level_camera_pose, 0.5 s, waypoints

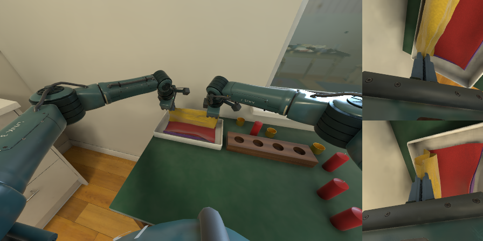R 151 369 512, 13 87 47, -24 49 -84, 2. L -43 369 568, 14 87 47, -22 49 -84, 2. Base. Camera 482, 0 62 78, 100 0 0
R538592378513587547476549416002 L489592392514587547478549416002 B500500500

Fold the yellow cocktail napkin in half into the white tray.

R537596374513587547477549416005 L488595388515587547477549416006 B500499500
